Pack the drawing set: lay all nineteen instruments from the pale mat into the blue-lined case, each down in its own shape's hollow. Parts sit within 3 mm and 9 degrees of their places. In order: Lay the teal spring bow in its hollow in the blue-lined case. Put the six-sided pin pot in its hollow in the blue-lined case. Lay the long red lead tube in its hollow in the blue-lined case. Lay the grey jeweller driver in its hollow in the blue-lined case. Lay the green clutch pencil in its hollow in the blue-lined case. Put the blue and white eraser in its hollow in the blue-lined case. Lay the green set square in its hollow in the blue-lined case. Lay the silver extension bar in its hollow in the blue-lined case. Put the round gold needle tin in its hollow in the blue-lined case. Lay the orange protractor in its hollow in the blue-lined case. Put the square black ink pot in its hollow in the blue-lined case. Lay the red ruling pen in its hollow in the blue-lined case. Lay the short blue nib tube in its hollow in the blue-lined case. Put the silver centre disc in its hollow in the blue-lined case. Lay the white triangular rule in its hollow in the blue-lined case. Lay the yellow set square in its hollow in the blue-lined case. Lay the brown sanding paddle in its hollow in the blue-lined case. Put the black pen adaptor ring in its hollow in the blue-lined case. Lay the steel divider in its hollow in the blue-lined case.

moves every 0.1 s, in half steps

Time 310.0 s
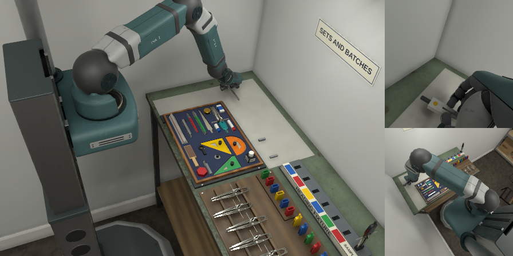C544 R546759578486595526590502543004t518533606i518559608m507544567e498633515

R484468467455450493500m500500497
R480478462449440495500
R478484460447432498500
R478490460450428501500i501492496m500501498
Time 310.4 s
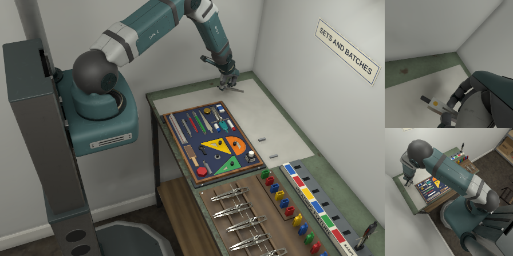C544 R542753568489598485565519574003t518533606i518559608m507544564e497625514

R478496460454426505500
R480498460458426506500
R479500458461424510500
R477500458463422516500
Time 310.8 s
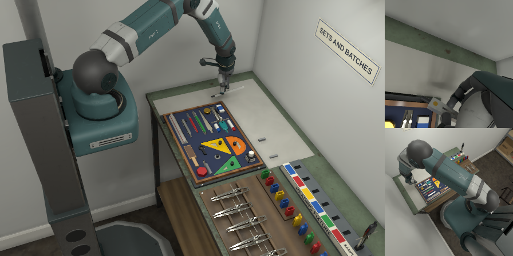C544 R538752558503588452516547587004t518533606i518559608m507545563e497626514

R477502458468422519500
R477502458472422521500
R477500458474422525500
R475500456477422531500
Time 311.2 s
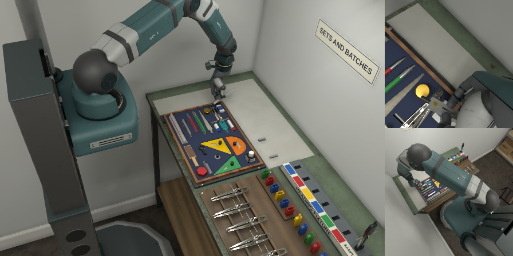C544 R534752548523578442461562568004t518533606i518559608m507545563e497629515

R475502456481422534500
R477502456486424538500
R475502456488426541500
R475500456491428545500
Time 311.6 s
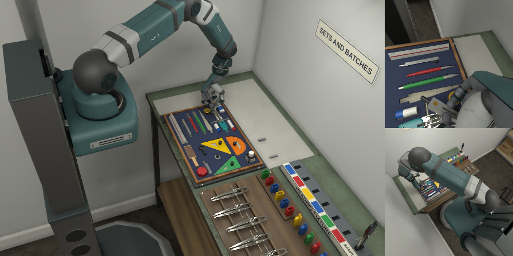C544 R530752539534579450417550524004t518533606i518559608m507545563e497633516

R477500456495432549500
R477504456499438550500
R480508460501446548500
R482516466503454544500
